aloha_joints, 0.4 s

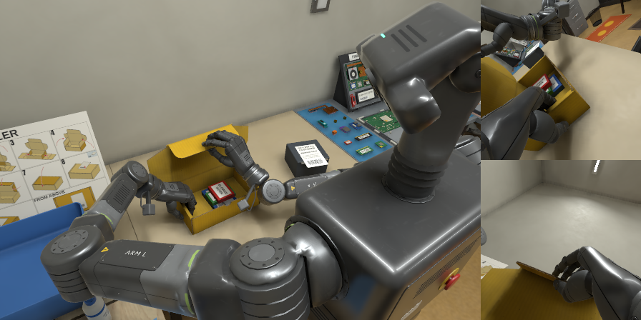R joints 42 22 -75 98 -85 -55 118, 525 44 994, 91 40 -12, 13 0 99, 0, tips 16 42 122, 26 55 125, 4 58 125, -13 59 124, -27 57 110. L joints 70 42 -87 76 120 -61 -80, 478 160 807, -1 -8 -100, 14 99 -9, 3, tips 15 -38 123, 19 -57 126, 3 -56 126, -12 -54 121, -28 -54 109. Torso joints 291. Base. Camera -134 380 1566, 63 -43 -65, -54 -84 2
[1.230, 0.733, -1.513, 1.321, 2.089, -1.067, -1.396, 0.03, 0.015, -0.038, 0.123, 0.019, -0.057, 0.126, 0.003, -0.056, 0.126, -0.012, -0.054, 0.121, -0.028, -0.054, 0.109, 0.729, 0.384, -1.310, 1.710, -1.477, -0.963, 2.067, 0.00, 0.016, 0.042, 0.122, 0.026, 0.055, 0.125, 0.004, 0.058, 0.125, -0.013, 0.059, 0.124, -0.027, 0.057, 0.110, 0.291, 0.000, 0.000, 0.000]

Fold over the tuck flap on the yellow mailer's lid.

[1.229, 0.734, -1.513, 1.322, 2.089, -1.064, -1.395, 0.00, 0.015, -0.043, 0.121, 0.020, -0.053, 0.124, 0.003, -0.055, 0.125, -0.012, -0.054, 0.121, -0.028, -0.054, 0.109, 0.718, 0.389, -1.308, 1.730, -1.472, -0.962, 2.058, 0.05, 0.017, 0.038, 0.122, 0.028, 0.062, 0.125, 0.004, 0.062, 0.124, -0.013, 0.063, 0.123, -0.027, 0.063, 0.110, 0.291, 0.000, 0.000, 0.000]
